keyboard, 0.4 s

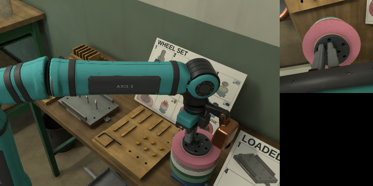R 153 635 575, 0 100 0, 66 0 75, 8. Base. Camera 1644, 0 62 78, 100 0 0

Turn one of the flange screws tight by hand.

> d1 x8
